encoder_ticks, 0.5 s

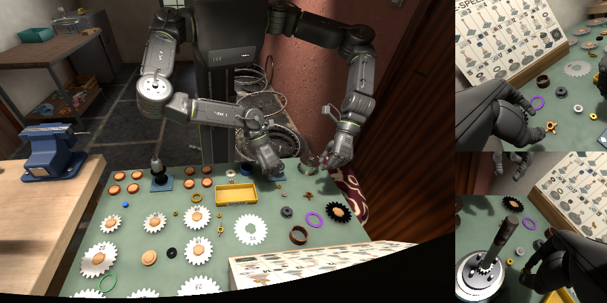R joints 68 26 -102 100 27 -60 90, 502 -4 866, -2 12 -99, 99 15 0, 1, tips 13 30 104, 13 50 105, 6 37 53, -9 35 48, -18 35 43. L joints 79 44 -103 84 99 -29 10, 578 132 929, -17 -30 -94, -88 48 0, 11, tips 12 -22 105, 12 -56 106, 6 -36 63, -8 -34 55, -18 -33 50. Torso joints 790. Base. Camera 910 -321 1404, -70 27 -66, 36 93 0
2817,2345,892,3191,2350,1363,3069,1,13,30,104,13,50,105,6,37,53,-9,35,48,-18,35,43,2949,2549,879,3008,3172,1719,2159,11,12,-22,105,12,-56,106,6,-36,63,-8,-34,55,-18,-33,50,790,0,0,2048

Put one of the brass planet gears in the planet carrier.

2822,2306,901,3289,2337,1185,3196,0,14,38,102,15,41,103,6,37,53,-9,36,48,-18,35,43,2949,2549,879,3008,3172,1719,2159,11,12,-22,105,12,-56,106,5,-36,63,-8,-34,55,-18,-33,49,790,0,0,2048
